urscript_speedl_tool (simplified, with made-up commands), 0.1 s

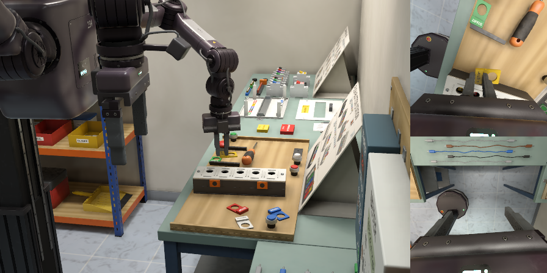R -126 284 743, 0 100 0, -14 0 -99, 110. L 27 615 1490, 0 100 1, 100 0 10, 15. Base. Camera 711, -1 35 94, 100 4 0

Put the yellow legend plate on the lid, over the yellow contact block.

right: speedl(in_tool([0.000, 0.000, 0.000, 0.00, 0.00, 0.00]), a=5)
right: rq_move(0)
left: speedl(in_tool([-0.072, -0.082, -0.021, 0.01, 0.00, -1.42]), a=5)
left: rq_move(255)
set_base([0.000, 0.000, 0.00])
